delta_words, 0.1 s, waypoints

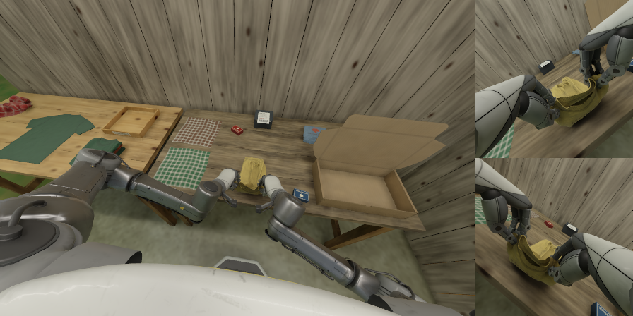R 109 646 330, -16 96 23, -2 -24 97, 0, tips 19 50 131, 26 62 136, 5 60 135, -11 54 132. L -8 646 354, 21 96 18, -31 24 -92, 0, tips 19 -51 131, 24 -63 137, 5 -59 134, -11 -55 132. Base. Head 9 52. Camera 734, 0 78 62, 100 0 0

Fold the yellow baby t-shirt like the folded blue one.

R right 6 up 5 away 20 tipnear 7t503530483i494476489m500489495r500501500 L right 6 up 4 away 19 tipnear 6 tipleft 1t503473484i497526488m500510495 B500500500 E498500
